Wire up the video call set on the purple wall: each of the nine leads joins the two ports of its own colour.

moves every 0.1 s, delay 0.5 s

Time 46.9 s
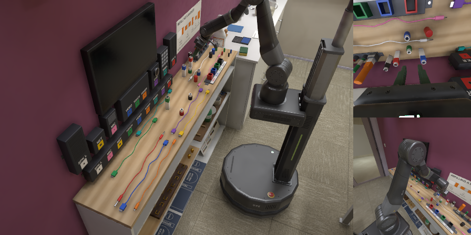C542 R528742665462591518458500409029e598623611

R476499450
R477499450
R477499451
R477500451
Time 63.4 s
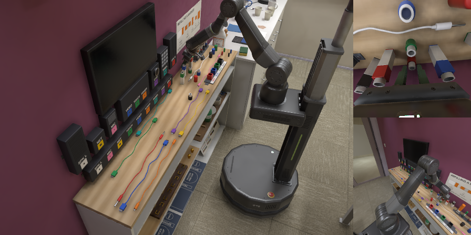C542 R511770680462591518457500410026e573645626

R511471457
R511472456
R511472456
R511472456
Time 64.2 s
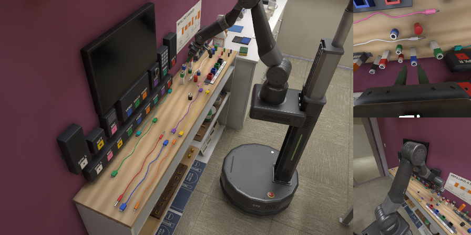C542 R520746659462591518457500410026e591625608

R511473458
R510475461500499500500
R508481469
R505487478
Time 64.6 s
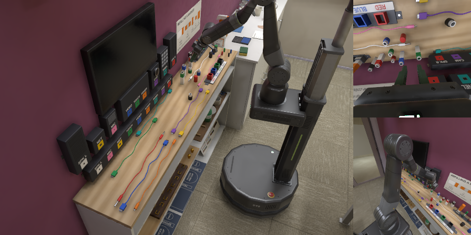C542 R525734640462591518457500410026e605617595

R502493489
hold
hold
hold
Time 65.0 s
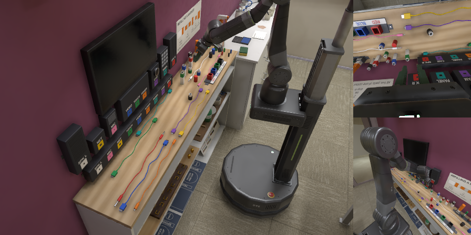C542 R529722622462591518458500409026e620612587

R501500500
hold
hold
R500500499
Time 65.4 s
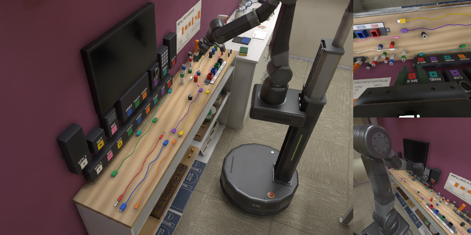C542 R530719616462591518458500409026e625611586

hold
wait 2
B499496500
B497483500
B495468500
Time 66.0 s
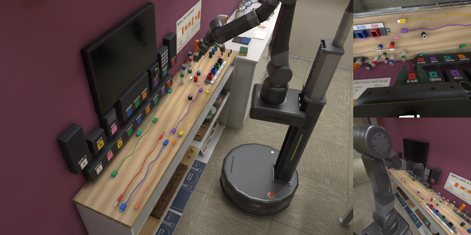C542 R530719616462591518458500409026e625611586

B493457500
R502500503 B492455500
B494462500
B496477500
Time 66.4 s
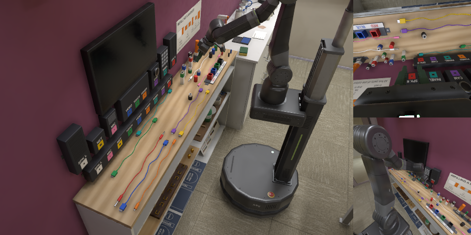C542 R531719616462591518458500409026e625611586

hold
hold
hold
hold
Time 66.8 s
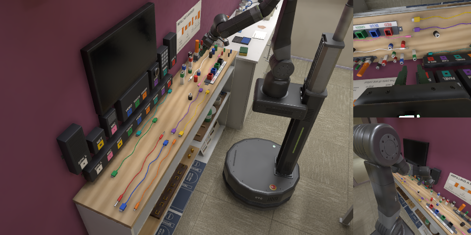C542 R539719634462591518458500409026e632611601

hold
hold
hold
hold
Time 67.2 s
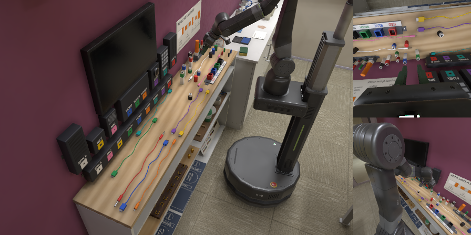C542 R540719636462591518458500409026e634611606

R497503493500500500504
R492507485
R487514475
R485521470
R485530471
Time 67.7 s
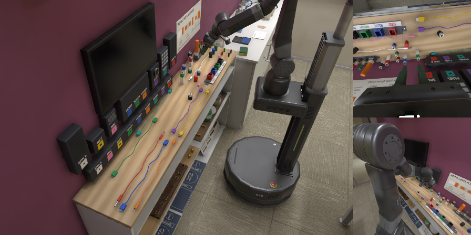C542 R540719636462591518458500409026e634611606

R487538475
R489542477
R489543478
R489542477
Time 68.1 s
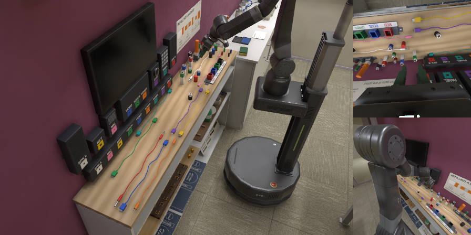C542 R537722630462591518458500409030e630612605

R488540476
R487534473
R486528472
R488519475
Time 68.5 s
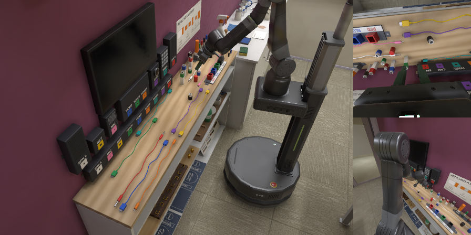C542 R531738619462591518458501409030e614617601

R491512482
R496505491
hold
hold
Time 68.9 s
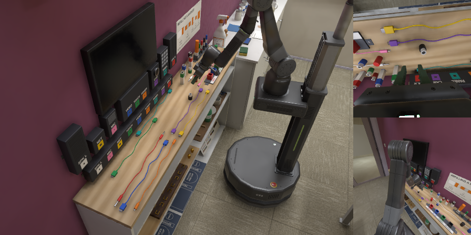C542 R525755608462591518458501409030e596625596

hold
hold
hold
hold
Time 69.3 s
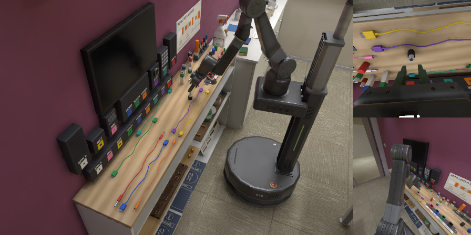C542 R521761600462591518458501409030e589630591

R501499501
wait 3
R500504501
R499510502500501500500
R499514502499501500500
R500515502
R501513501
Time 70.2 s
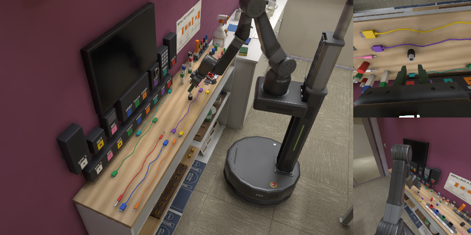C542 R521761600462591518458500409030e590630592

R501511501
R501506500
hold
hold
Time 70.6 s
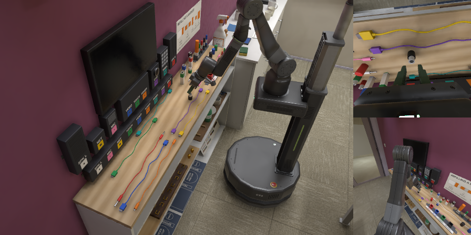C542 R520765601462591518457500410030e586632592

R501499501500500500497
R501499501
hold
R501499500500500500497
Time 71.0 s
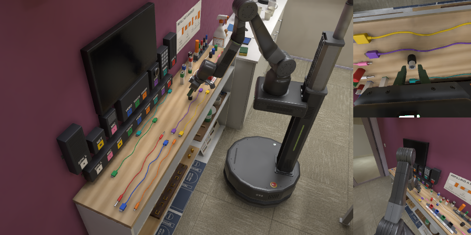C542 R520770601462591518457500410030e582635594

hold
R501499500500500501497
hold
R502499501500500500497
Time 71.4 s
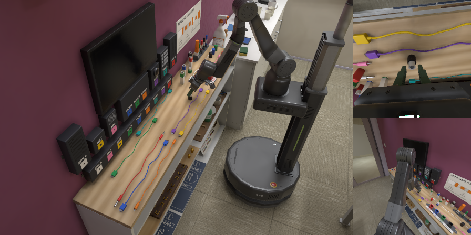C542 R520770601462591518457500410027e582635594

hold
R501499500500500500497
hold
R501499500500500500497
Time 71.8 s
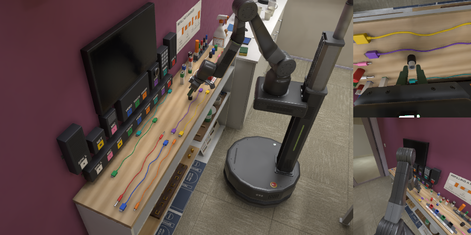C542 R520770601462591518457500410021e582635594

R501498501
R501490501
R501479501
R501465500
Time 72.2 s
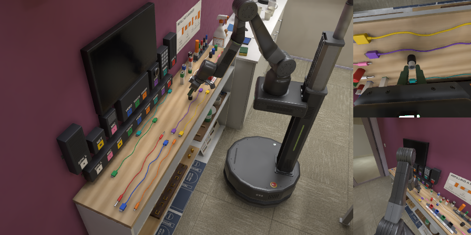C542 R520770601462591518457500410018e582635594

R501455501
R504451506
R507452515
R511463530
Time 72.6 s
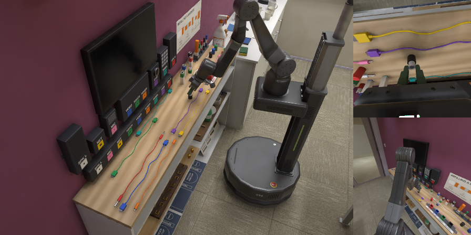C542 R520767601462591518457500410018e583634594

R515477542
R517489549
R517496550
R517500551
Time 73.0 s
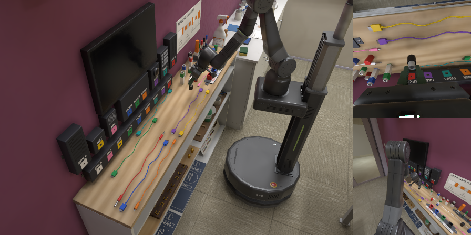C542 R521748603462591517457499410018e598625593

R518500551
R518500551
R518500551
R518500551
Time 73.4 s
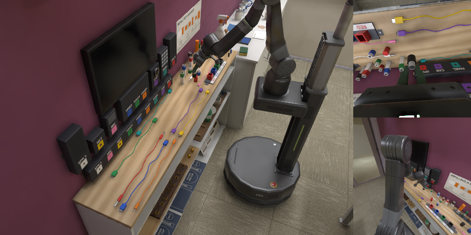C542 R527740621462591517457499410018e609618601

R518499551
R517499551
R517501550
R516506546
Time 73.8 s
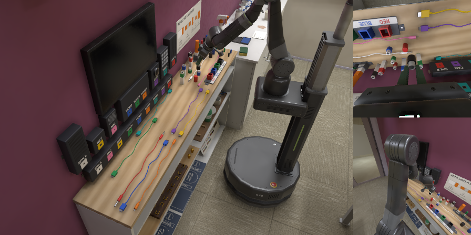C542 R534740643462591517457499410018e612617609

R515511539
R511516528
R507520518
R503522510
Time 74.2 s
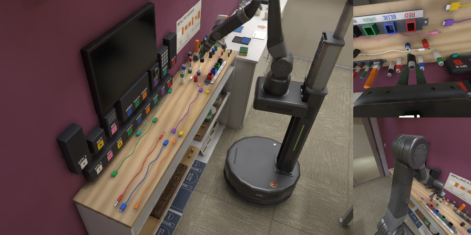C542 R542740664462591517457499410018e614617617

R502524505
R502525501
R501525499
R501525499
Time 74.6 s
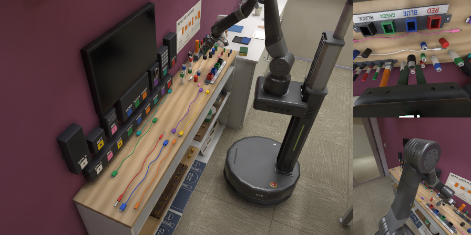C542 R547745679462591517457499410018e611620627

R501525499
R501522499
R500518499
R501512500
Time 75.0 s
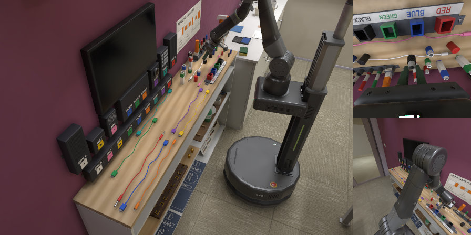C542 R548757682462591517457499410018e604625633

R501508500
R501504499
hold
hold
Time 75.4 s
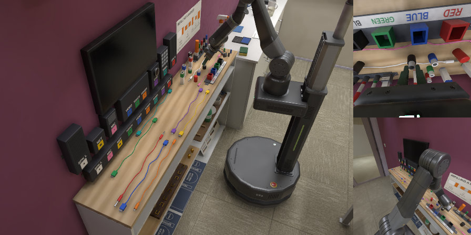C542 R547767682462591518457500410018e596630637

R501501499500500500508
hold
hold
hold
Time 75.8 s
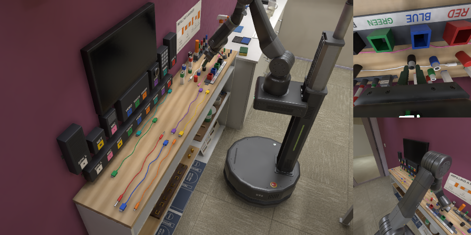C542 R547770682462591518457500410018e594633639

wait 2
R503494498
R506486497
R511475497
R516464500
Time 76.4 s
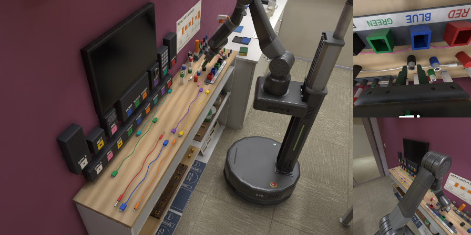C542 R547770682462591518457500410026e593633639

R521460509
R523462521
R523465531
R523467535
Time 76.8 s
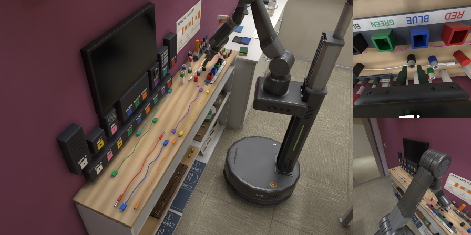C542 R549766681462591518457500410026e595631638

R523468535
R523468534
R523467534
R523467535
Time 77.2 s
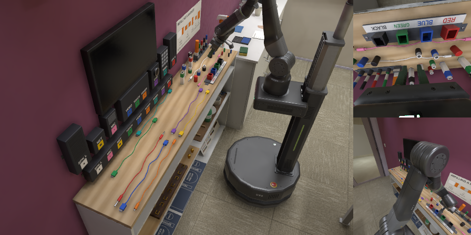C542 R558750687461591518457500410026e610622633

R522468534
R521469532
R519473528
R514480521
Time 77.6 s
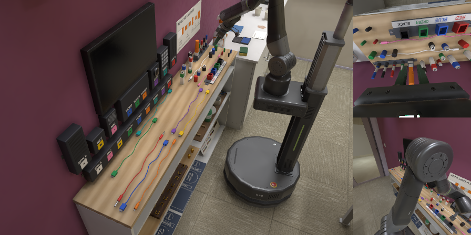C542 R567737702461591517457499410026e622618634

R508488512501499499500
R503495504
R501498500500500500500
hold
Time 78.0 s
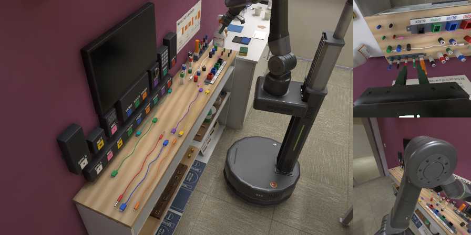C542 R577723717461591518457499410026e629617636

hold
B500502500
B501506500
B502512500
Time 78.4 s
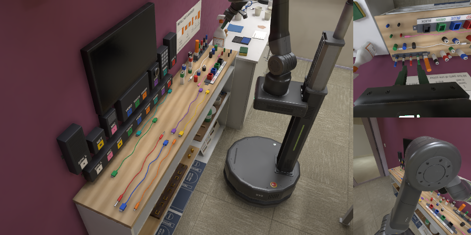C542 R580719722462591518458500409026e630617637

B503519500
B504526500
B506532501
B507538501
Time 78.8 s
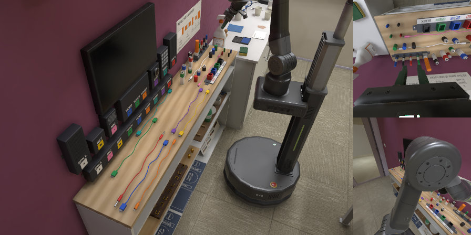C542 R580719722462591517458500409026e630617637

B507543500
B508548500
B509552501
B510557501
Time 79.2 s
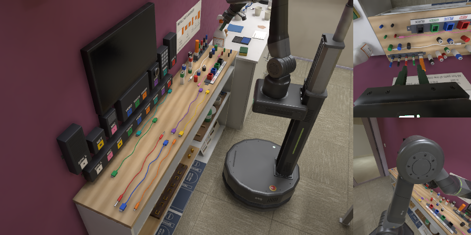C542 R576719713462591517458500409026e627617630

B510561500
B511565500
B511567501
B512569501
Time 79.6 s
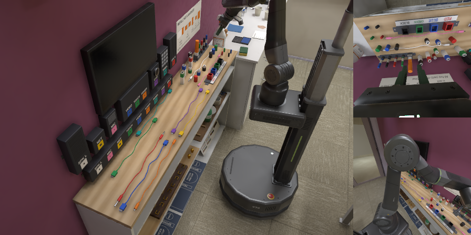C542 R567719695462591517458500409026e619617613

B512571501
B512573501
B512573501
B512573501
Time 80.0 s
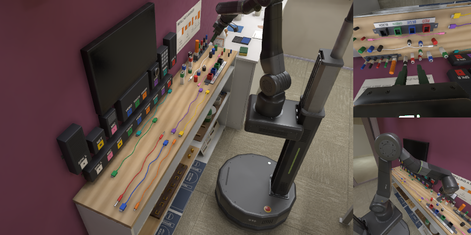C542 R557719674462591517458500409026e608617589

B512572500
B512570500
B512568501
B511566501
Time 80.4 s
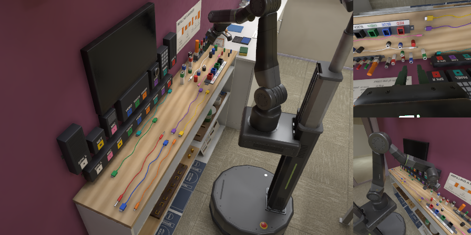C542 R542719642462591517458500409026e595617561

B511564501
B510560501
B509555501
B509551500
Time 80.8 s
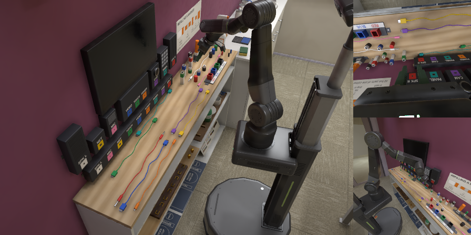C542 R531719617462591517458500409026e582617532

B508546500
B507541500
B506535501
B505529500
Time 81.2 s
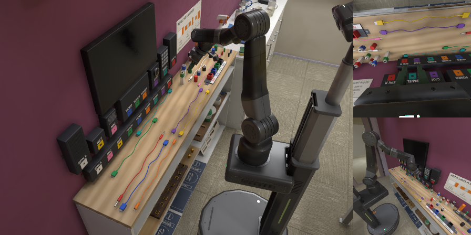C542 R517719588462591517459500409026e570617507

B504523500
B503516500
B501510500
R501500500
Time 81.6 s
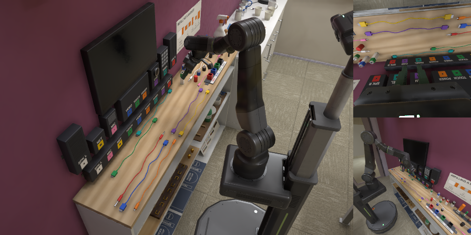C542 R509719570462591517459500409026e561617488

hold
hold
hold
hold
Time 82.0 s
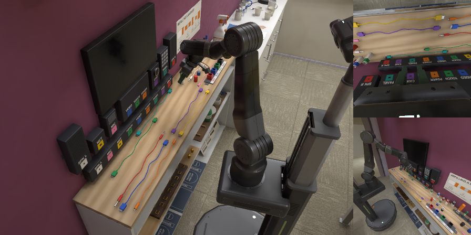C542 R505719562462591517459500409026e557617478

R497503507501500501487
R492508516501500503500
R488518525502500505500
R486526530503500507500
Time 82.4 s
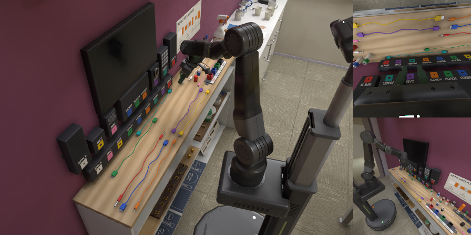C542 R505719562462591517459500409026e557617478

R486536528505501509500
R488543522506501511500
R490546518505500511500
R492546518505500511500
R491547518506501511500
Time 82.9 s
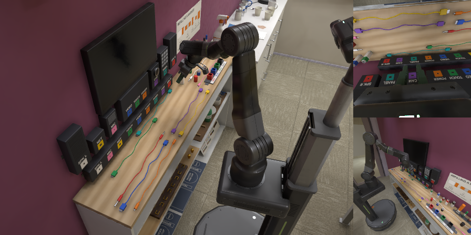C542 R502723568458589518459499409012e554620484

R490545520505501510500
R488539524504500508500
R487532528503500506500
R489523525502500504500
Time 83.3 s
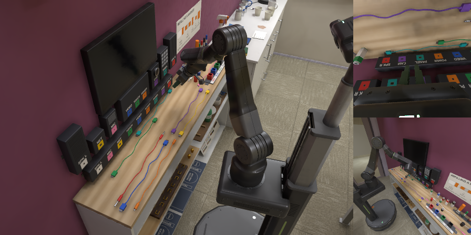C542 R497741579446581524459499409013e549629499

R492514518501500503500
R496506508
R499501502
hold
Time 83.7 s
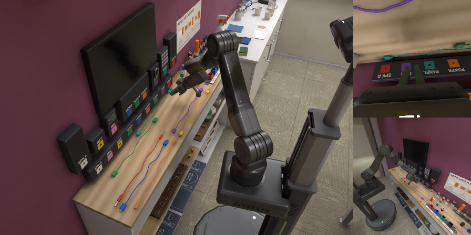C542 R492760589436570530458500409013e546643517

hold
hold
hold
R501498498
